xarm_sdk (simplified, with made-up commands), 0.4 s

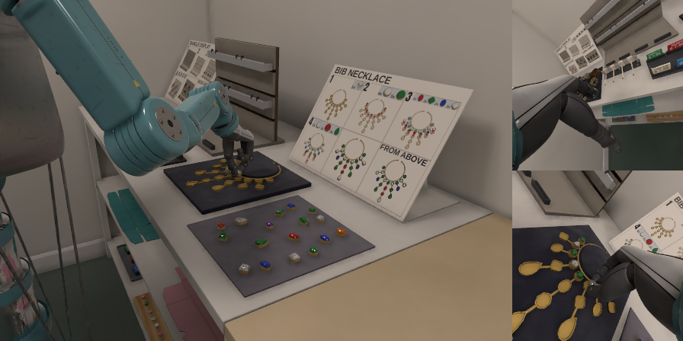R 471 -307 35, 0 0 -100, 99 -17 0, 4, tips 15 33 124, 16 60 125, 7 44 66. L 372 283 238, 0 0 -100, -100 0 0, 96, tips 15 12 123, 21 -106 124, 4 -106 125. Base. Camera -297 -807 418, 80 47 -39, 51 -86 0
right.set_servo_cartesian([470.7, -307.2, 35.2, 179.9, -0.2, 80.2])
right.set_gripper_position(32)
right.move_thumb(14.8, 33.5, 124.2)
right.move_index(15.9, 60.1, 125.2)
right.move_middle(6.8, 44.2, 66.2)
left.set_servo_cartesian([372.1, 283.3, 238.3, -180.0, 0.0, -90.0])
left.set_gripper_position(850)
left.move_thumb(15.2, 12.0, 123.1)
left.move_index(21.2, -105.7, 124.2)
left.move_middle(4.1, -106.2, 125.3)
base.move(0.0, 0.0, 0.0)

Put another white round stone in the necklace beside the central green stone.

right.set_servo_cartesian([470.1, -306.2, 28.4, 179.9, -0.2, 80.2])
right.set_gripper_position(0)
right.move_thumb(15.8, 38.4, 122.9)
right.move_index(16.5, 56.3, 123.6)
right.move_middle(6.7, 44.1, 66.9)
left.set_servo_cartesian([371.9, 283.2, 238.3, -180.0, 0.0, -90.0])
